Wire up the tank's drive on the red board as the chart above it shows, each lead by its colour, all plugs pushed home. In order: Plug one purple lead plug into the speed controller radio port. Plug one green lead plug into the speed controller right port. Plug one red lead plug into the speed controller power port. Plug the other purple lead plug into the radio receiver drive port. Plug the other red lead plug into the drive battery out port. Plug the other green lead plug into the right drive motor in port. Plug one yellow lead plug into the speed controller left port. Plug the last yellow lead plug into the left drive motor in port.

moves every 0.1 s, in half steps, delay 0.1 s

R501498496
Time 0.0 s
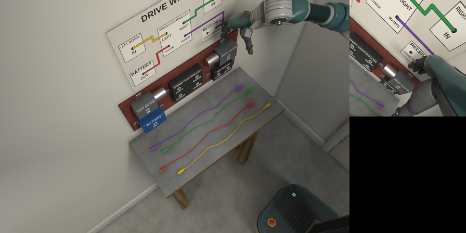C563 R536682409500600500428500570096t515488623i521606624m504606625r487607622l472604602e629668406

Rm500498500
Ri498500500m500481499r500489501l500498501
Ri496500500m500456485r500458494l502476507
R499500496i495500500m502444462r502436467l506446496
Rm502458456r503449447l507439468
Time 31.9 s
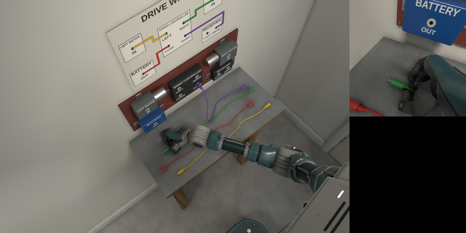C563 R466781352464589472440501580012t517528606i518566607m507543574r490540566l479539559e577731317

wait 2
Rt500502500i500498500
R499500498t500504500i500495500
hold
Rt500504500i501495500
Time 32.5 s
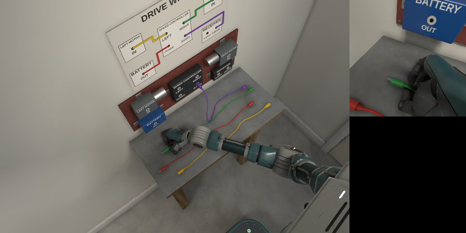C563 R466781352464589472440501580008t518531606i518563607m507543574r490540566l479539559e576731317

R501502496i501496501
Ri501496501
Rt500502500i500495500
Rt500503501i500495500
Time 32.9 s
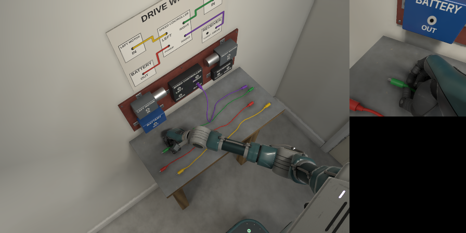C563 R466781352464589472440500580002t518534606i519558608m507543574r490540566l479539559e576731317

Ri500495500
R501500496t499503500i500495500
R501494496t499501500i500500499
R501486498t500502498i501497498m500500499r500500499
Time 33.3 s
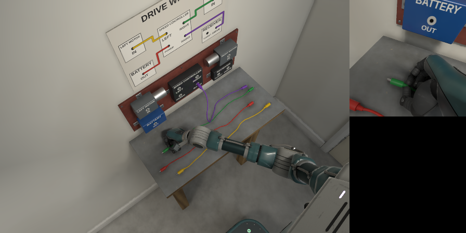C563 R466781352464589472440501580000t518536607i519553609m507543574r490540566l479539559e576731317

R499474498t500506497i501494497m500500497r500500497l500500498
R499468498t501504498i501494498
R501478498i501496498m500500497r500500497l501500497
Ri501496498m500500497r500500497
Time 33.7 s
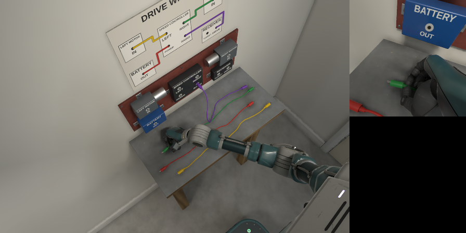C563 R466776352464589472440500580000t517536606i519552608m507543572r490540564l479539558e577730317

Rm500500497r500500497l500500498
Rm500500497r500500497l500500498
R499494496
R501468490m500500497r500501498l500501498
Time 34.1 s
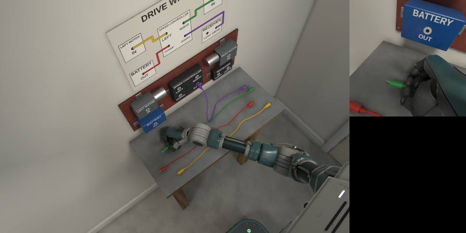C563 R466776352464589472440501580000t518536607i519552608m507543568r490540560l479539555e577730317

R506438487500504500500
R518410488491516502500e517496507
R532396490481530503500m500501499r499501499l500501499e520500503
R549396501472544503500t501505497i501495497m500501499
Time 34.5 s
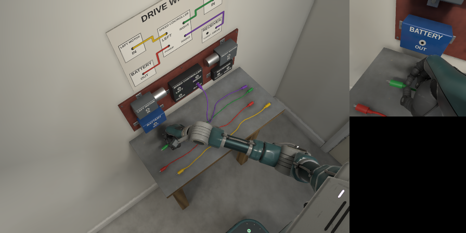C563 R468764350462588472444502583000t518536607i519552608m507543566r491541559l479540553e579730318

R564404509468554504500t501506497i501494497m500501498r500501498l500501498
R574416518465560505500t501507496i501493496r500501498
R578430525463562507500t501508496
R579444531461564506500t501509496i501492495r500501499
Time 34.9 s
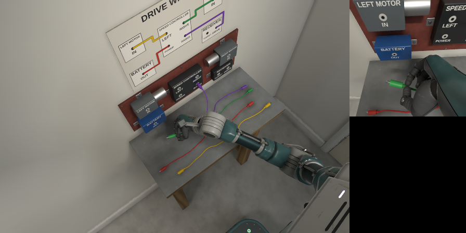C563 R482741353446579471484524596000t518536607i520552608m507545564r490542557l478541551e584733315

R579452538462564504500m500500499
R579460544462564504500
R579468552461564506500t501509495e488496507
R575474561461564506500e484490514
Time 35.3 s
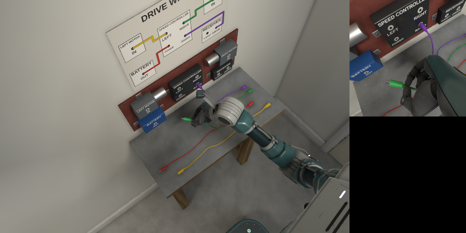C563 R499731363430569480525550583000t517536607i520552608m507545563r490543556l478541551e583733313

R569482574462562504500
R550492590466558503500
R528504597472548503500
R503508582483528502500
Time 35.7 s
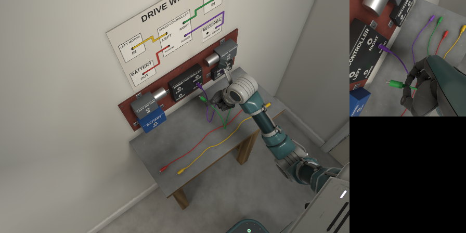C563 R511728381422563495553570549000t517536607i520552608m507545563r490543556l478541551e576729320

R487510557
R488506528
hold
R501498496502502501500t501508496
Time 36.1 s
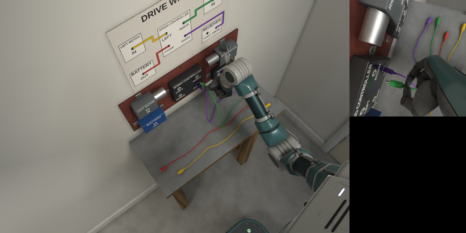C563 R509730392422562498556572541000t517536607i520552608m507545563r490543556l478541551e573725324

R499498496t501505497i501495497
Rm500500501
Rt501505498r500500501l500500501
Ri499495497m500500502
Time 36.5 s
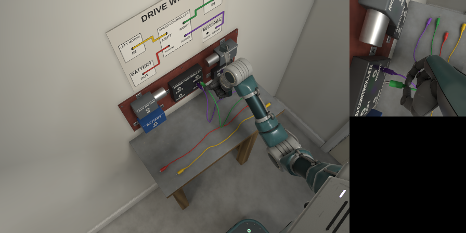C563 R509730392422562499556572541000t517536607i521552608m507545563r490543556l478541551e573726323

hold
hold
hold
R492498512490496491500
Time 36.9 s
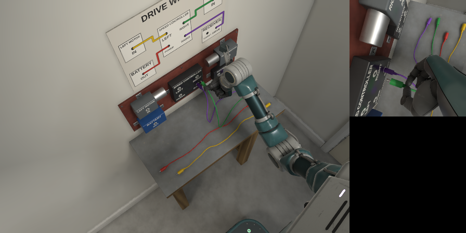C563 R509730392421562499556572541000t517537607i519552608m507545565r490543557l478541552e573726323

R486496527479492484500
R484494529484494490500
R487496519
R491496510
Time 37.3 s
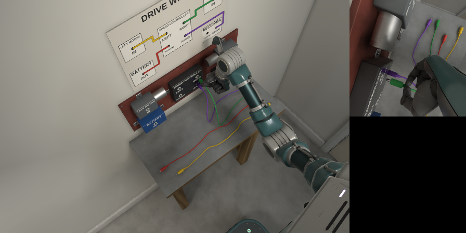C563 R507730397426567489560572536000t517537607i519552608m507545565r490543557l478541552e567718331

R494496507
R495498503
Ri501495497
Rt501506497i501494497
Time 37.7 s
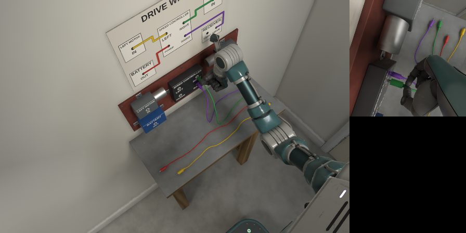C563 R506730399426567489560572536000t517537607i519552608m507545565r490543557l478541552e567717332

Ri501494496m500500499r499500499l501500499
Rt502508495i502492495
R496498501501500498500t502512493i502488492
R495496503499502498500t503514492i503487491
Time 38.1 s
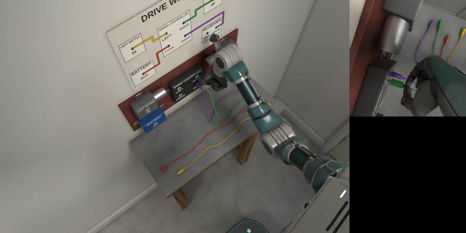C563 R506730399426567489560572536000t517537607i519552608m507545564r490542557l478541551e567717332

R492494506t502514492m500500499
R490496508r500501499
R490496508
R489496510
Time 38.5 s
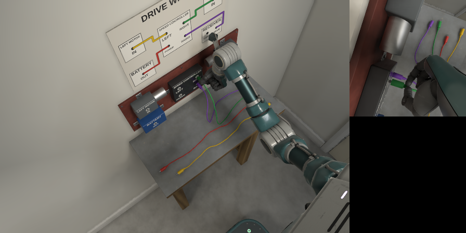C563 R505730400427568489561571535000t515537607i519552608m507545563r490543556l478541551e565715333

R489496511
R489496511
hold
hold
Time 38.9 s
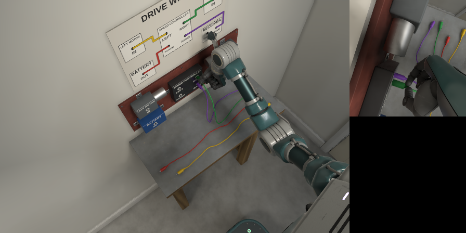C563 R504729401427568489561571535000t514537607i519552608m507545563r490543556l478541551e564714334

R496498501
R499498496
R502500494
Ri503487491
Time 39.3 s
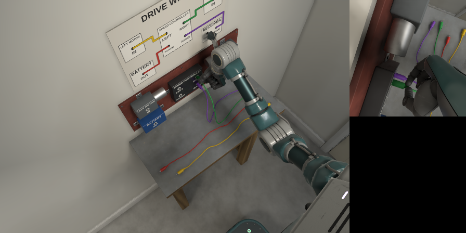C563 R504729401427568489561571535000t514537607i519552608m507545563r490543556l478541551e565714334

Rt505509495i502493494m500500502r500499502l500500501
R499498498t504499498i500504498m499499507r500499504l501499503
Rt503492499i499512499r500497507l501498507
R500496500t502491501i497513500m500499508r500498508l500499504
